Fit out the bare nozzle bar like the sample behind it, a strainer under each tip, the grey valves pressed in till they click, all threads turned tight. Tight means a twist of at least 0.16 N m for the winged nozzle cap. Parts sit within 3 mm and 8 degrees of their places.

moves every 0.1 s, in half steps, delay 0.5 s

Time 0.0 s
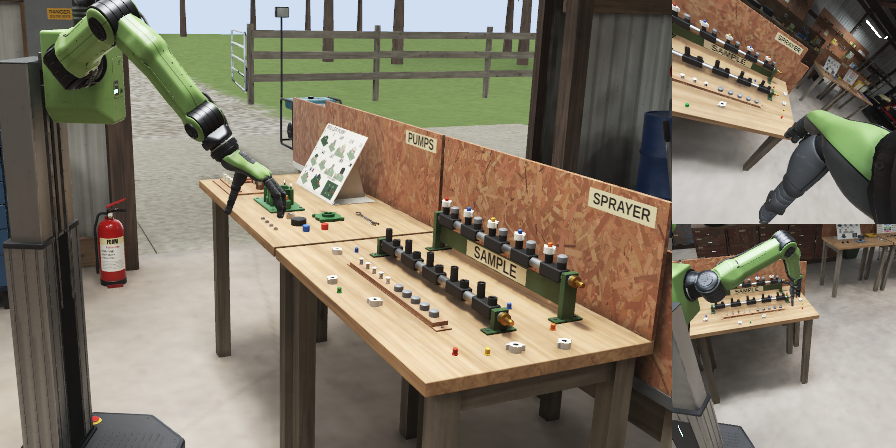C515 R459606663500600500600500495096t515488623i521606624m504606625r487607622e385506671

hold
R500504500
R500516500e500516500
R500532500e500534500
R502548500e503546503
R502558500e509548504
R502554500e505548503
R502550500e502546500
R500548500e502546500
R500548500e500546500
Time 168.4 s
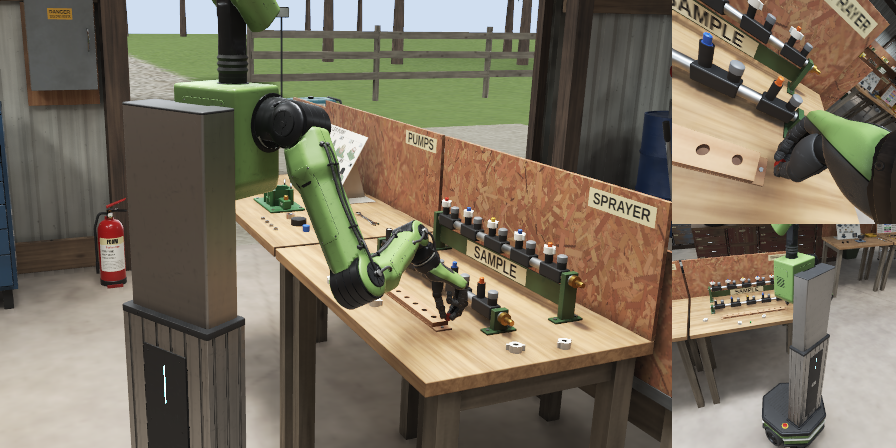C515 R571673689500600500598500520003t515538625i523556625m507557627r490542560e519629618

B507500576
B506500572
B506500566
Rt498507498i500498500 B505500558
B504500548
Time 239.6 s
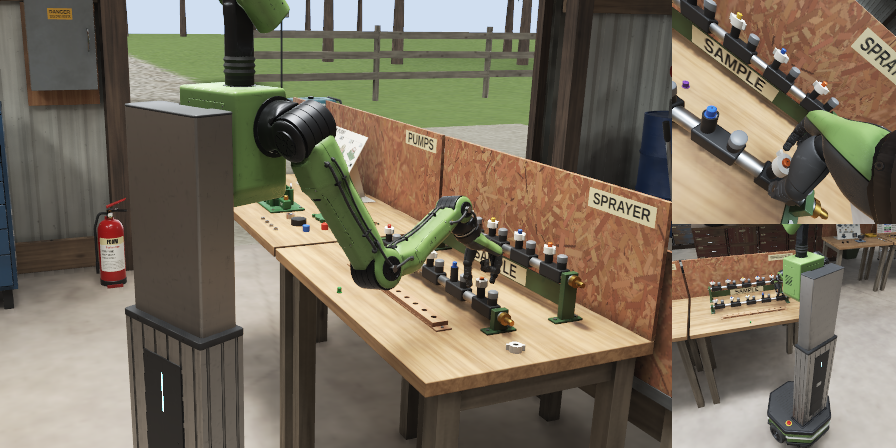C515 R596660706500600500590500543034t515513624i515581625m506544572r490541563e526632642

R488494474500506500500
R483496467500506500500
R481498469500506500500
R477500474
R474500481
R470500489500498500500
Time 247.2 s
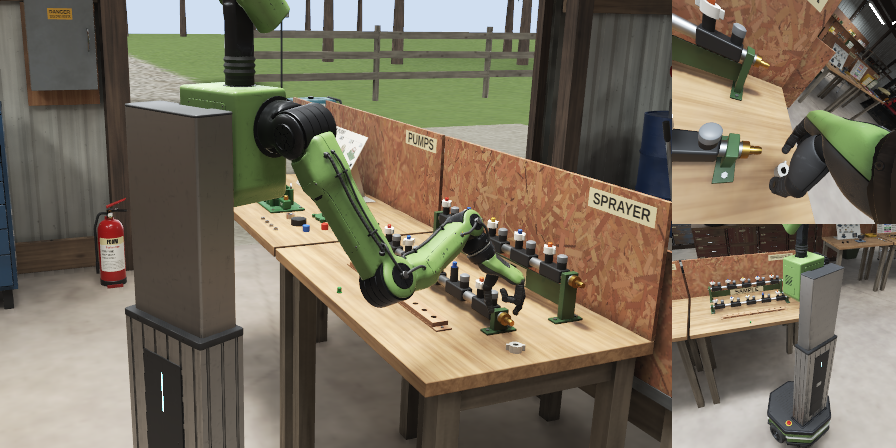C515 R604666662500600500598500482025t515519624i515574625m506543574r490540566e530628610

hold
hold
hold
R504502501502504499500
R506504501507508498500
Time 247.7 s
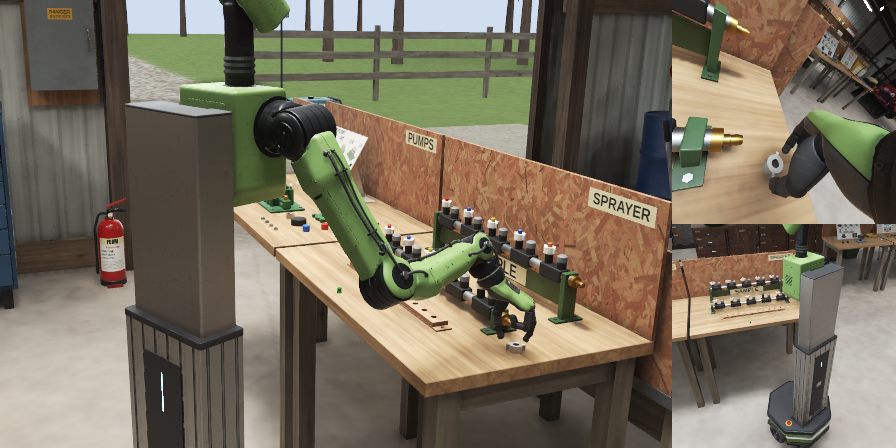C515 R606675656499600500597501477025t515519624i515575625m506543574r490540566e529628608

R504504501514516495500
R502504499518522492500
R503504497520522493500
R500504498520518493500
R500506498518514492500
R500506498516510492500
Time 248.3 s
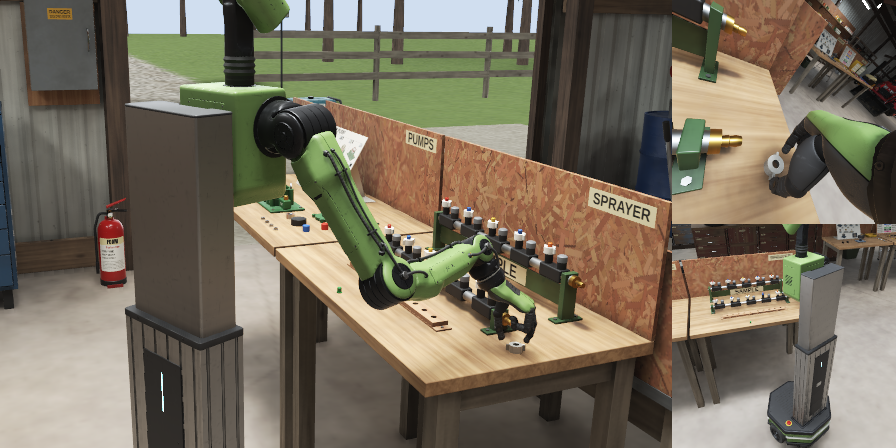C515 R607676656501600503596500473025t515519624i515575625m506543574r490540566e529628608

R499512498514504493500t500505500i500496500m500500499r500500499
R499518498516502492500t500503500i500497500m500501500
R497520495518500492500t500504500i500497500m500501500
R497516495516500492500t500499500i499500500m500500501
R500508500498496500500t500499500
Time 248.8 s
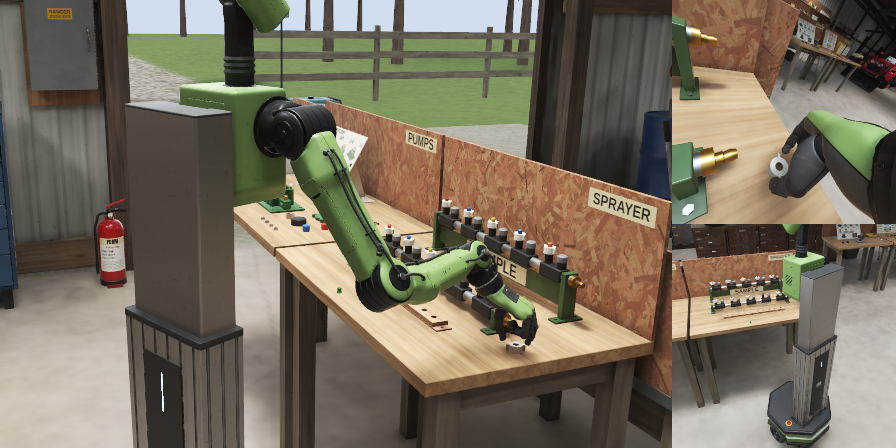C515 R608677656509597520591500458025t515519624i515575625m506543574r490540566e527628603

R503502505479492509500t500499500
R504498509472488512500
R502498507472484512500
R501498504473480510500
R501498504475478508500
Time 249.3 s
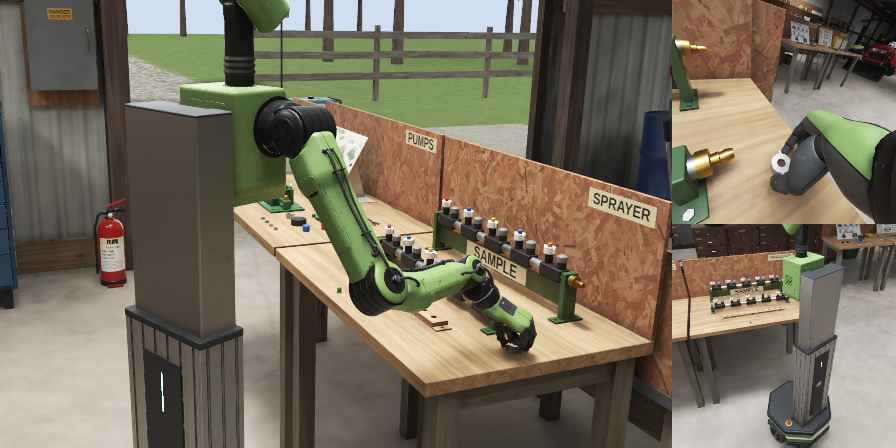C515 R608681656516593533590500457020t515522624i515572625m506544574r490540566e524628599

R501498504478474507500
R501498504481474504500
R501500502489484502500
R500500500496494501500
hold
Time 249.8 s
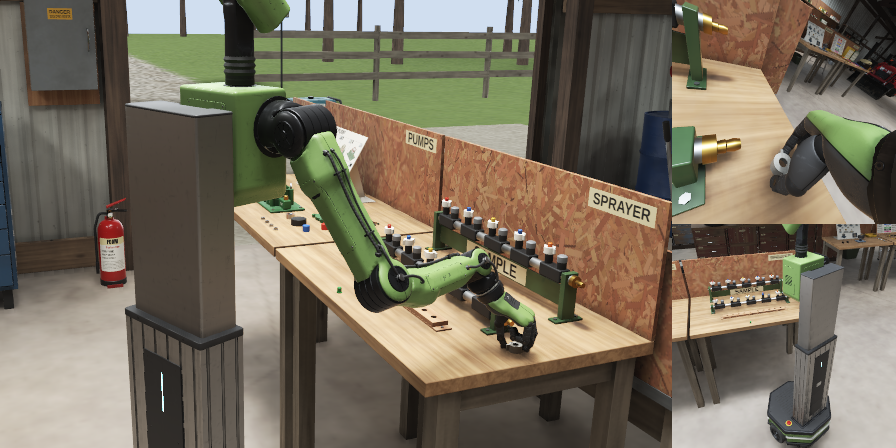C515 R608681656504599511595500470021t515521624i515572625m506544574r490540566e528629608

Rt500504500i500496500
Rt500505500i500495500
Ri501495500
Rt500504500i501494500
Rt500501500i500498500
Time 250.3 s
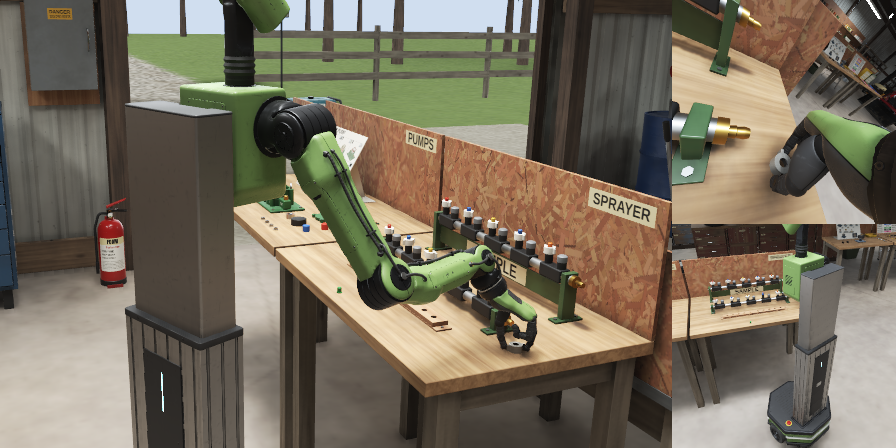C515 R608681656500600500599500484021t515521624i515572625m506544574r490540566e529629609

Rt500505499i500494499m500500499
Rt501509498i501491497m500500497r500500497
Rt501511497i502489497
Rm500500497r500500497
Rt501512497i501489497m500500497r500500497
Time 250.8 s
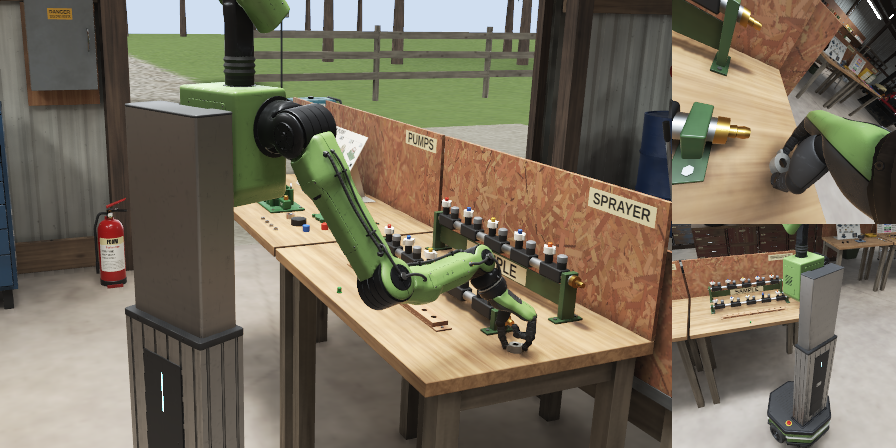C515 R608681656500600500599500484015t515525625i515568626m506543574r490540566e529629609

Rm500500497
Rm500500497r500500497
hold
R500496500m500500497r500501497
R500480500500506500500
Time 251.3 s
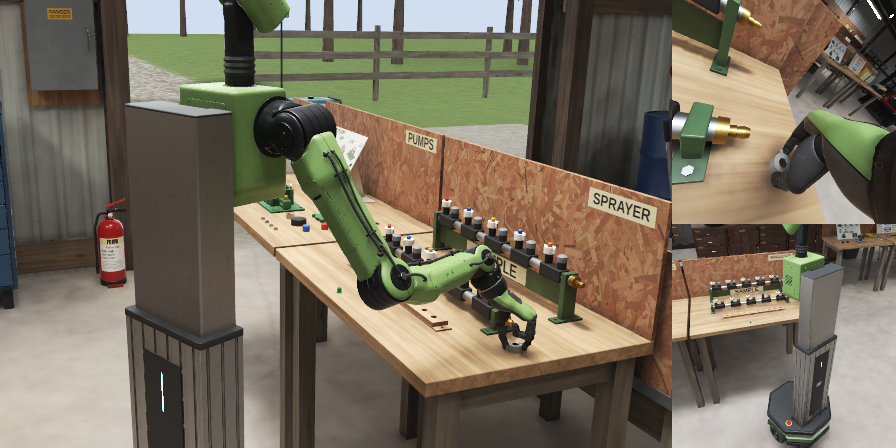C515 R608681656500600500599500484013t515526624i516566625m506544571r490540562e529629609

R500460500500512500500m500500497r500501498
R499434504500516500500
R497414512500518500500m500501498r500501499
R491410531500508500500
R484420548500492502500
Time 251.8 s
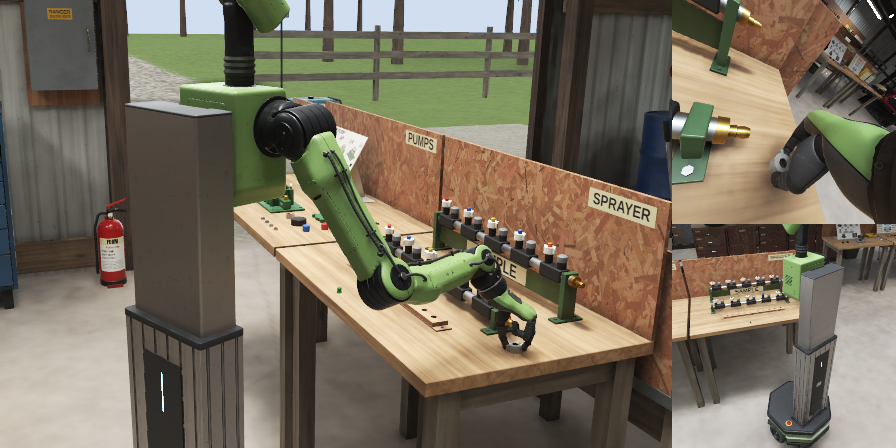C515 R608680656500600500599500484013t515526624i515566625m507544566r490541558e529628609

R481442563500476502500
R479462569500468500500
R477476571500464500500
R478482573500464500500
R478488575500464500500
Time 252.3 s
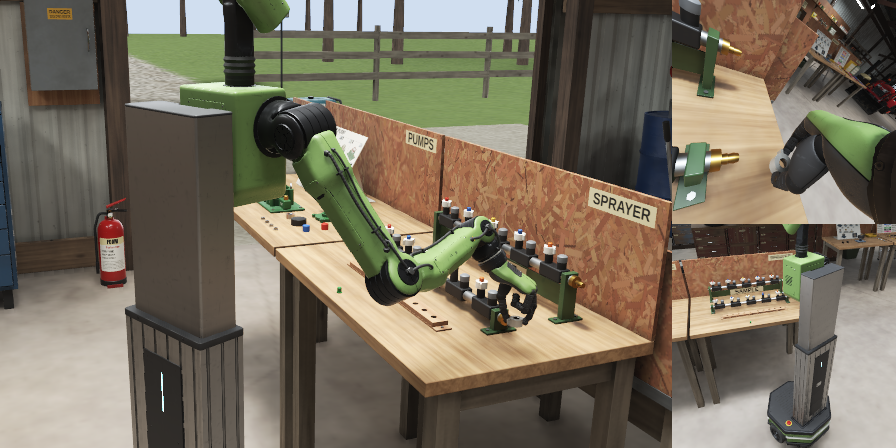C515 R607662660500600500597500474014t515526624i515566625m507545563r490542556e534626613

R477488577500466500500
R475488578500466500500
R474486582500466500500
R471486586500464500500
R473486588500464500500
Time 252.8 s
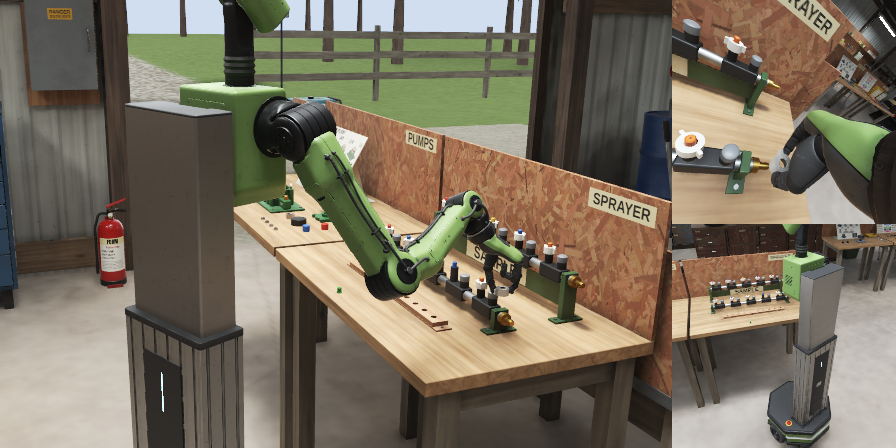C515 R601653678500600500600500503014t515526624i515566625m507545563r490542556e532629624

R472484590502466500500
R469484593502466500500
R469486595502466500500
R468490597500466500500
R470502589500468500500
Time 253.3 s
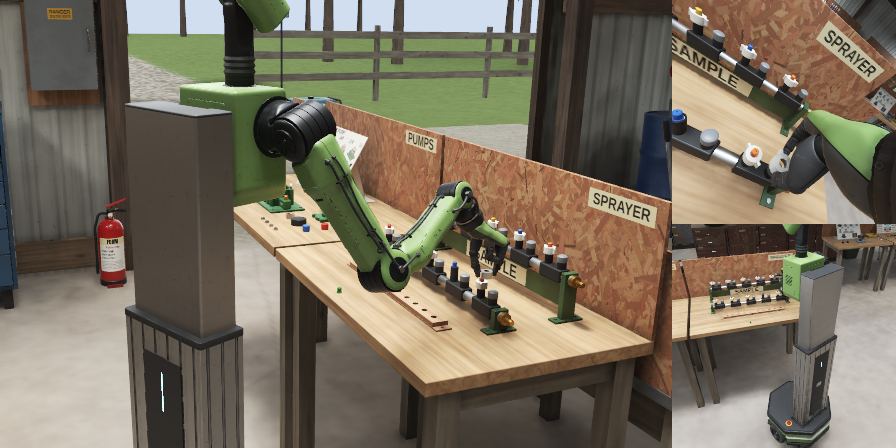C515 R595649699500600500594500535014t515526624i515566625m507545563r490542556e528631640

R475514576500474500500
R484524550502484500500
R492524525502492500500
R496518507
hold
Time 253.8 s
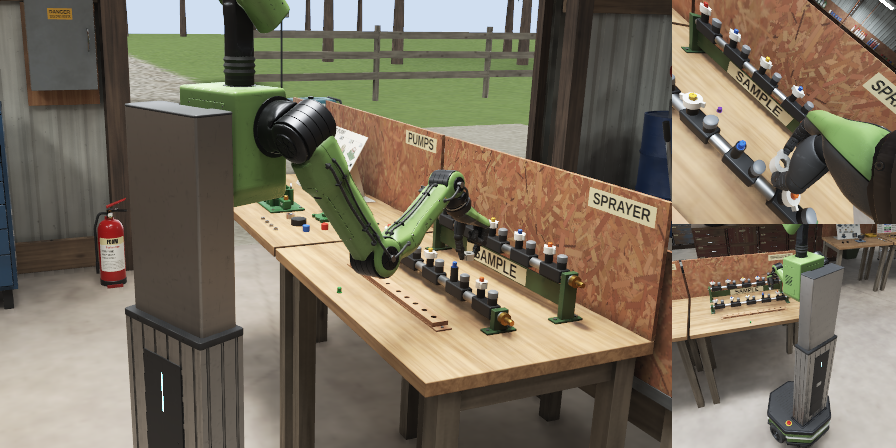C515 R587646724500600500579500562014t515526624i515566625m507545563r490542556e525627659

hold
hold
hold
hold
R496506509500496500500
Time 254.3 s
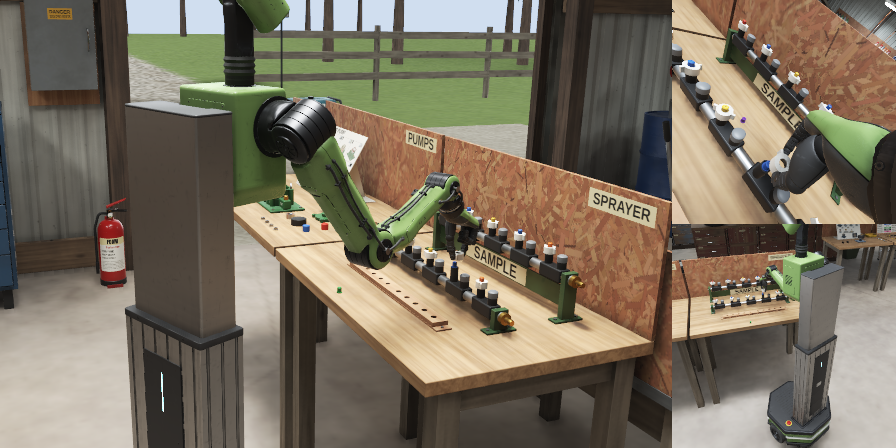C515 R585651732500600500572500570014t515526624i515566625m507545563r490542556e523626663

R491512518500494500500
R492516515
R497520505
R500522500
R500522500
R500520500
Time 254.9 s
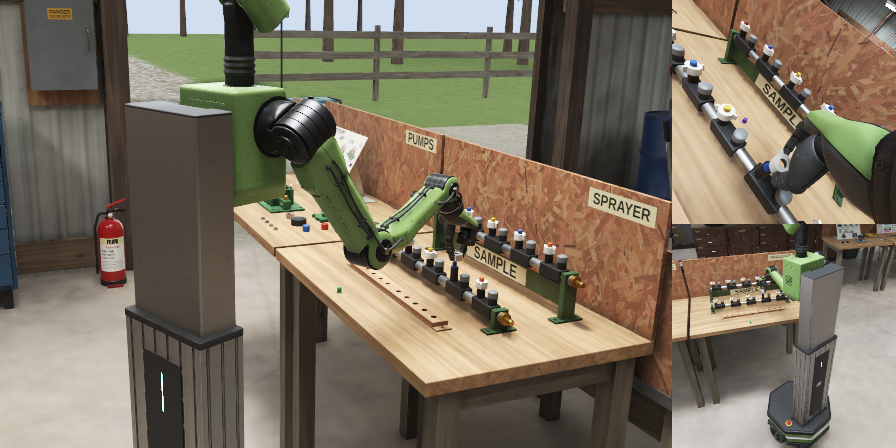C515 R584652734500600500570500571014t515526624i515566625m507545563r490542556e522626664

R500516500
R500512500
R500510500
hold
hold
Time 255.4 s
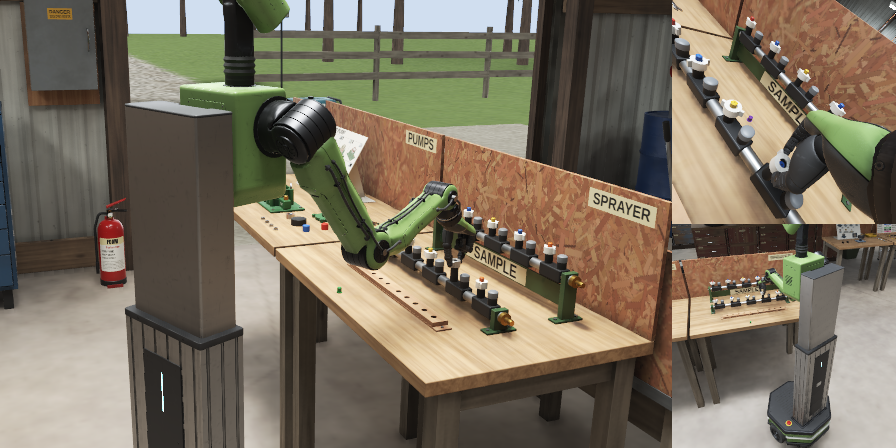C515 R583658735499600500570500572014t515526624i515566625m507545563r490542556e521627664

Rt500509498i501492498r500501500
Rt500503500i500497500r500501500
Rt500499500i500501500r500499500
Rt500498500i500502500r500499500
Rt500497500i500503500
Rt500496500i500504500
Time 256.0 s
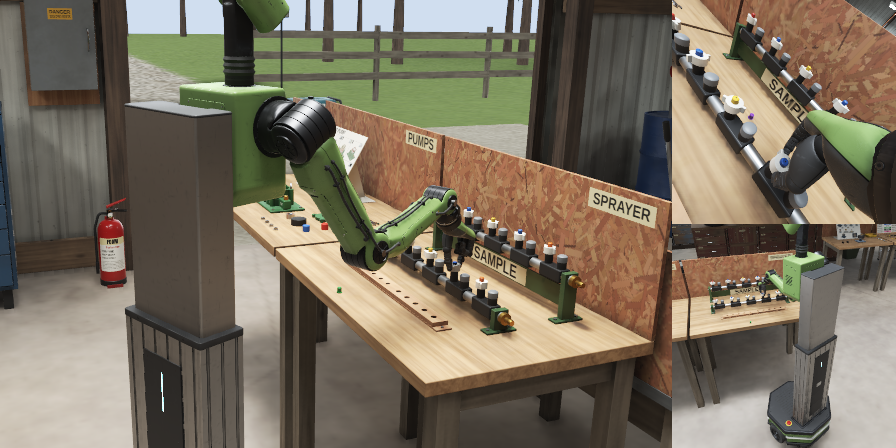C515 R583660735500600500570500571015t515525624i515567625m507545563r490543556e521627663

Rt500488500i500513500m500499505r500499504
Rt500490500m500500506r500498506
Rm500500506r500498506
Rm500500506r500499506
Rt500499500r500500504
Rm500499503
hold
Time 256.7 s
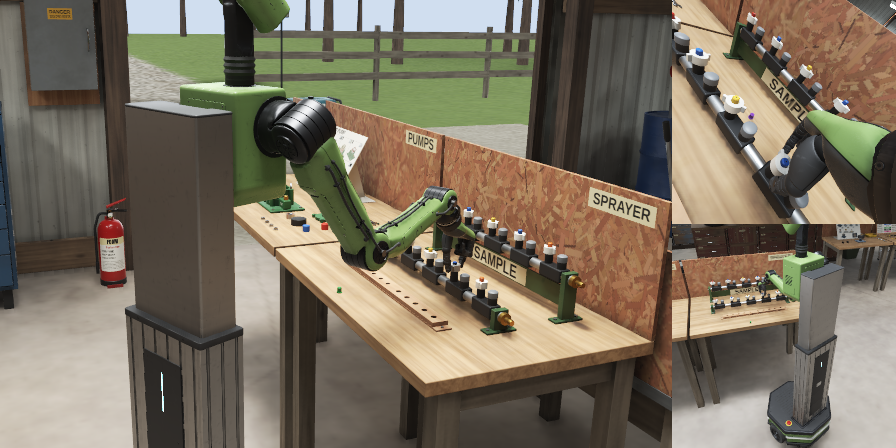C515 R583660735500600500570500571028t515517624i515577625m507544566r490541558e521627663

hold
R496496485500502500500
R493494469500504500500
R491496461500506500500
R490496465500506500500
R485500470500504500500
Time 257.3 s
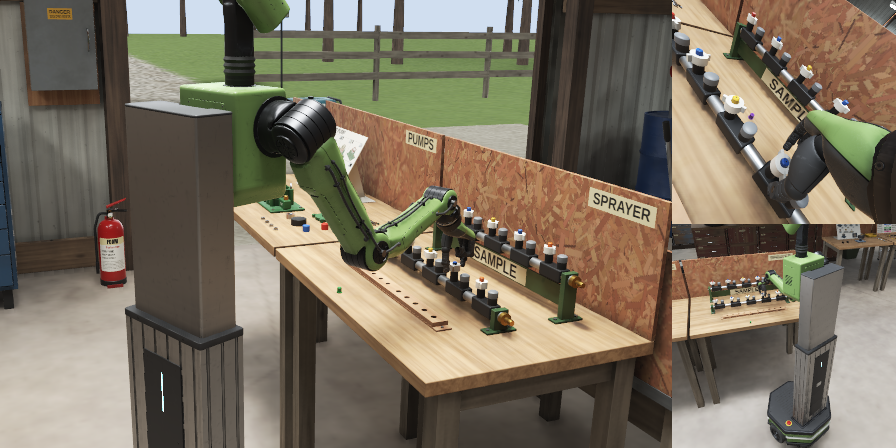C515 R583660735500600500570500572035t515512624i515581625m507543574r490540566e521627663

R479502474i501498500
R472502479500498500500i501496500
R466500488500496500500i502495500
R463500501500492502500i502494500
R468500515500488500500i502496500
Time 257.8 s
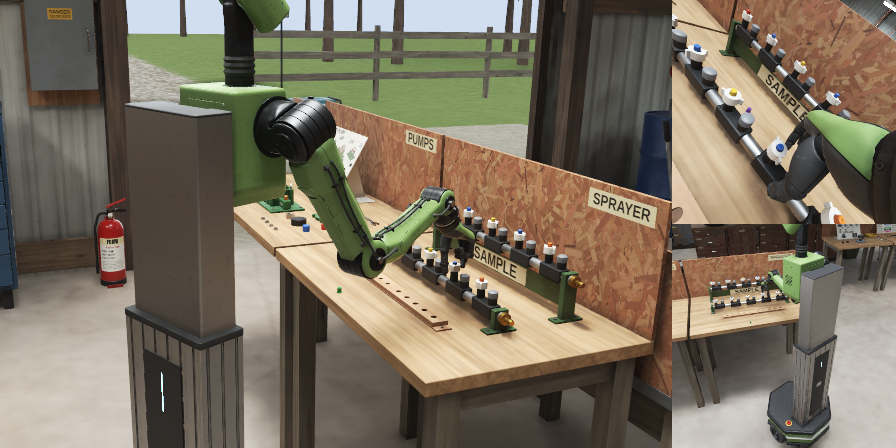C515 R581659728500600500573500568036t515512624i514584625m507543574r490540566e518631657

R477500525498488500500i500499500
R486500532500488500500
R498500534500492500500i500501501
R508502535i501503501
R520500529
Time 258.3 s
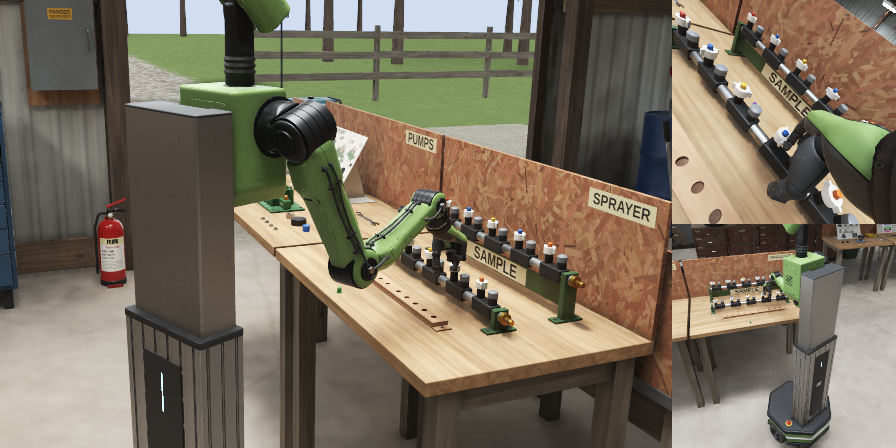C515 R574659724500600500571500571034t515512624i515580625m507543574r490540566e512634654

R525502523i501504500
R530500511500504500500i500505500
R533500500500508500500
R530500489500510500500i499505499
R523500481500510500500
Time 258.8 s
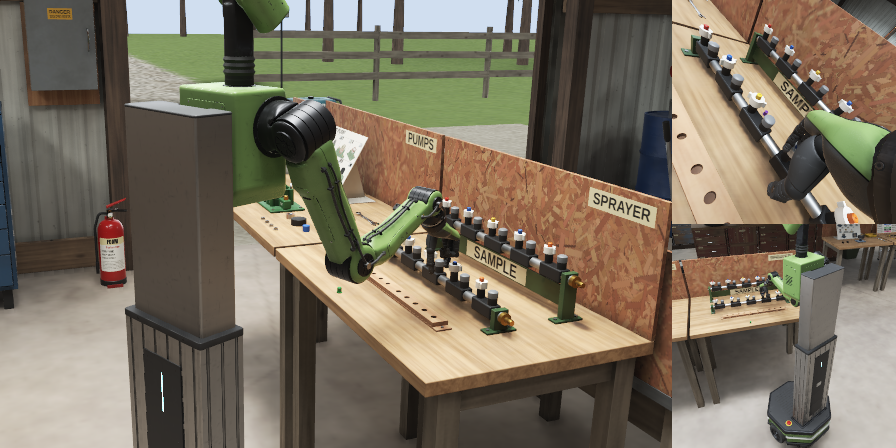C515 R573659732500600500566500575033t515513624i515578626m507543574r490540566e514632660

R513500472500510500500i498503499
R506500466500508500500i498501500
R493500468500506500500i498499500
R483502469i499497500
R475502475500500500500i500495500
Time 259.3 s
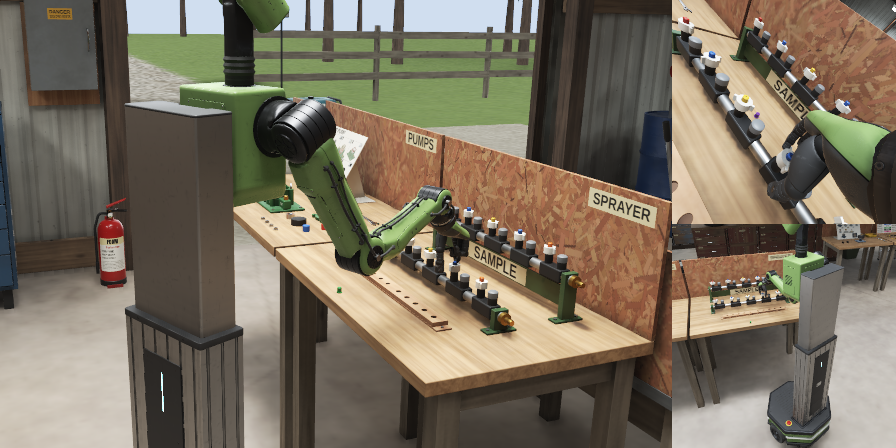C515 R580659733500600500569500572035t515513624i516582625m507543574r490540566e519629661

R469502484500496500500i501493501
R464500497500492500500i501491501
R463500509500488500500i502492501
R472502524500488502500i503494500
R482502533498488501500
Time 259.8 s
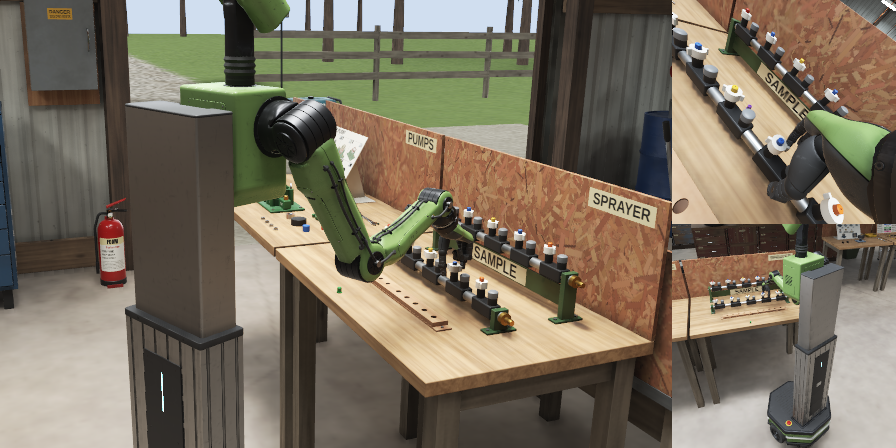C515 R580659725500600500573500568038t515512624i513588625m507543574r490540566e516633655

R495500536500490500500
R506500534500494500500i501501500
R517500531i501503500
R523500524500500500500i501504500
R529502515500504500500i500506500
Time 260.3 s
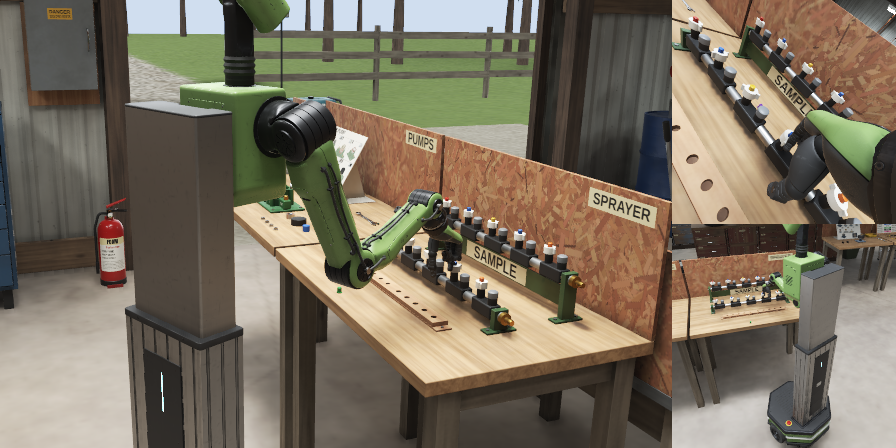C515 R573660726500600500568500573033t515512624i514578625m507543574r490540566e512634656

R532502504500508500500i500506500
R529500491500510500500i499506500
R525500481500510500500i499505500
R517500473500510498500i498503500
R508500469500508500500
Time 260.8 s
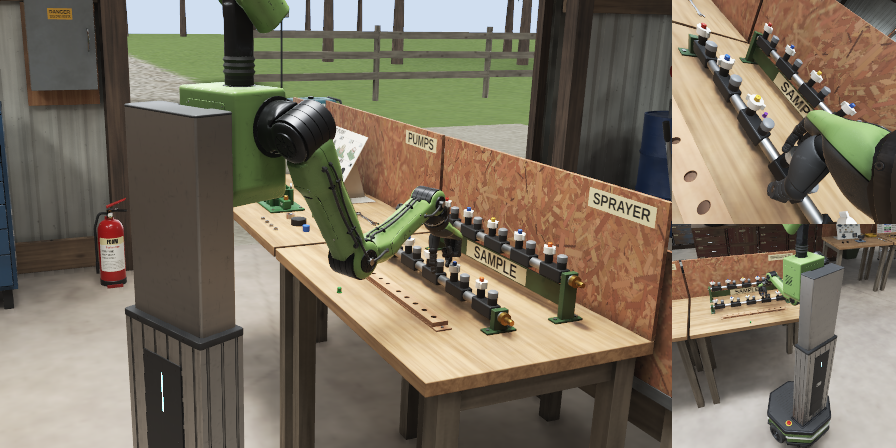C515 R576660734500600500566500575032t515513624i516576625m507543574r490540566e516630662

R496500466500506500500
R487502470500504500500i499498500
R479502476i499496500
R477500484500498500500i500493501
R475500492500496500500i501491501
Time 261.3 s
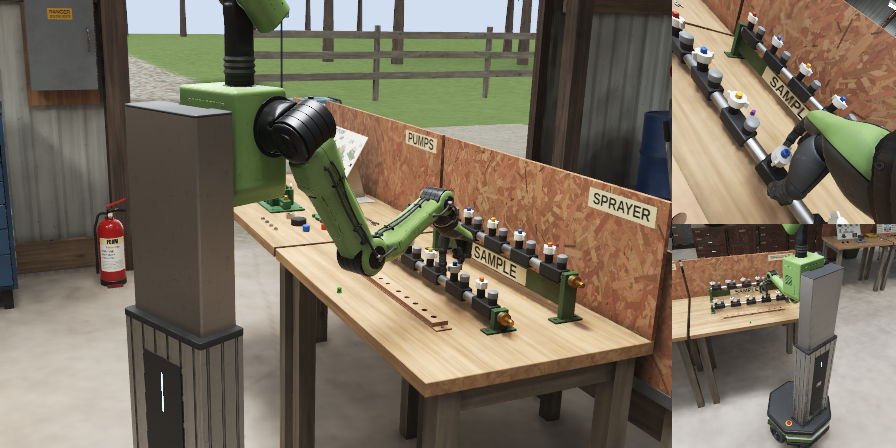C515 R582660730500600500572500570036t515513624i516585625m507543574r490540566e519630659

R475500500500494500500i502491501
R478502505500494502500i503490500
R480502507i504488500
R479502509500496502500i504487500
Ri505486500
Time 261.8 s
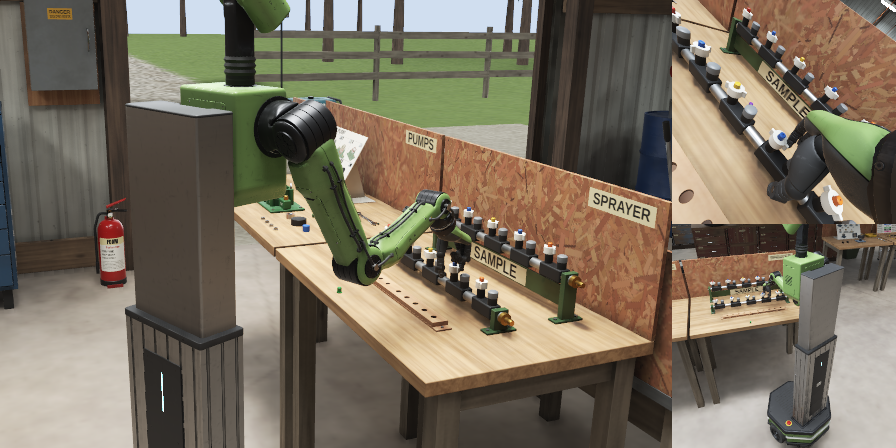C515 R578660724500600500573499569037t515512624i513587625m507543574r490540566e515634654

Ri505485500
Ri505484499
Ri506483499
Ri506482499
Ri506482499
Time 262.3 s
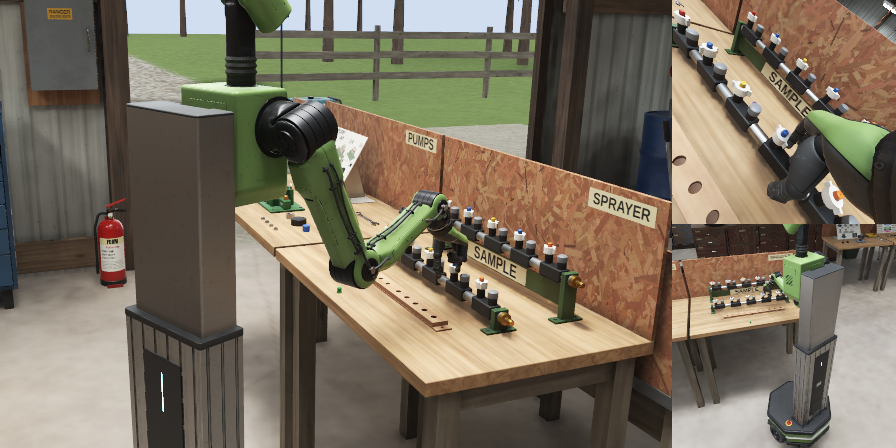C515 R577660723500600501572499570038t515512624i512587625m507543574r490540566e514634653

Ri506482499
R484500508t500494500i507487500
R495498505498500501500t500491500i508491501
R506494501500504502500i507493501
R503482503t500495500i506494501
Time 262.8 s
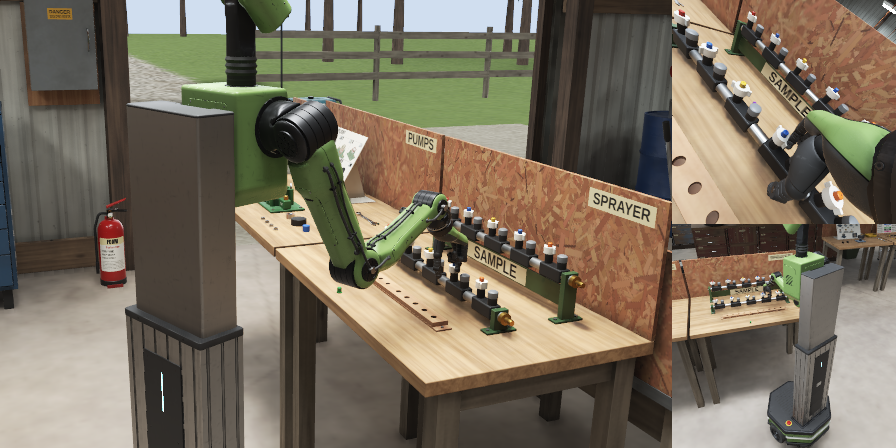C515 R577660724501600501572499570037t515512624i512585625m507543574r490540566e514634653

R497466503500500500500i503497501
R485450503500496500500i503499501
R470446497500494500500i498504500
R450448486500490500500i496508499
R431454479500486500500i495508499
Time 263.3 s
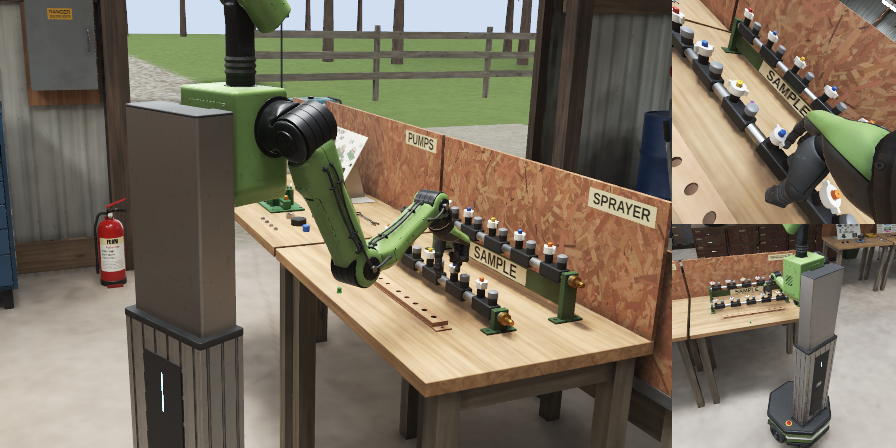C515 R578659723500600500574500567043t515504624i519583626m507543574r490540566e516633654

R417460476500482500500i496505499
R413466475500480500500
R421474479500482502500i499501500
R432482482500484502500i500501500
R454494487500486502500
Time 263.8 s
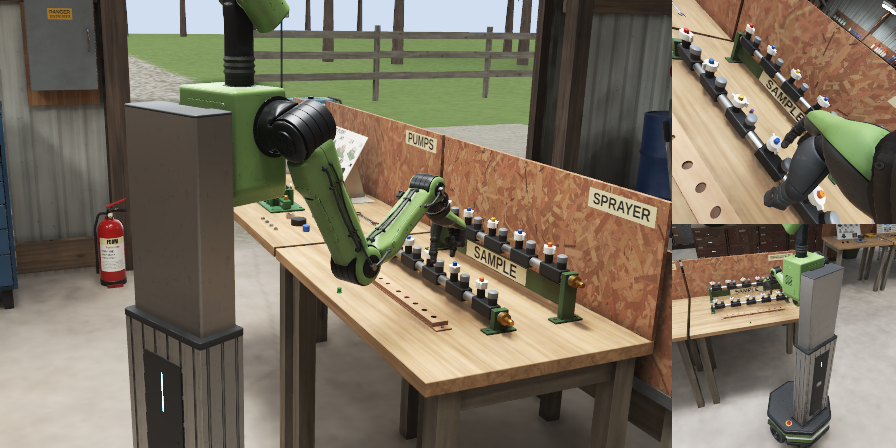C515 R571647721500600500570500571047t515503624i518587626m507543574r490540566e512634654

R471504493
R486506499500496502500
hold
hold
R500500500
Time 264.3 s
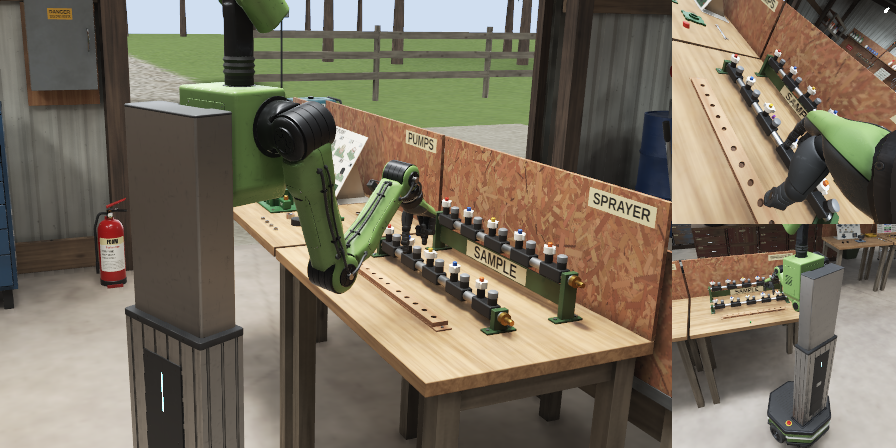C515 R552640715500600501558499581049t515503624i515591626m507543574r490540566e500638653

hold
hold
hold
hold
hold
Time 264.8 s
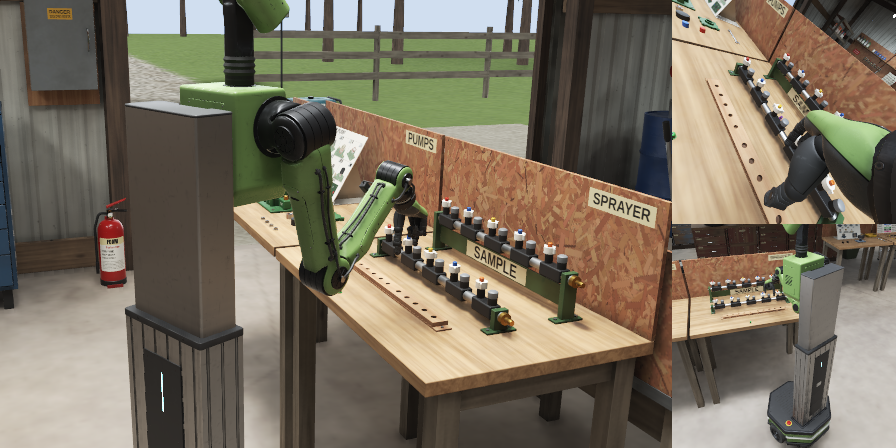C515 R549641714500600500556500583049t515503624i515591626m507543574r490540566e498638653

hold
hold
hold
hold
hold
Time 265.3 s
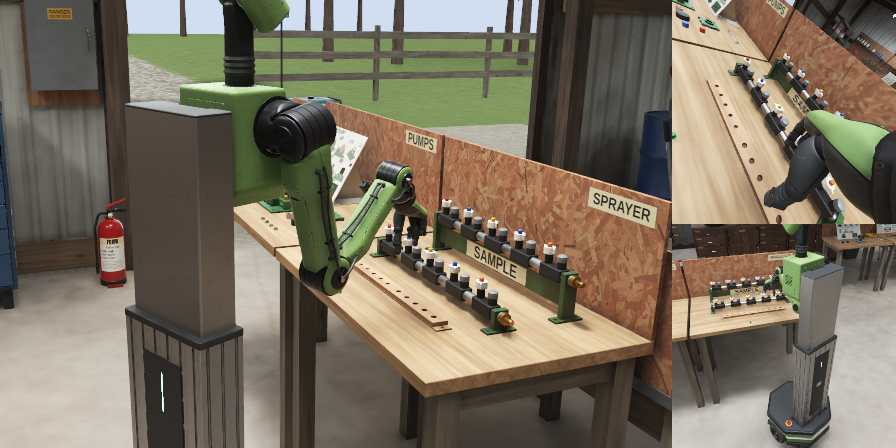C515 R549641714500600500556500583049t515503624i515591626m507543574r490540566e498638653

done
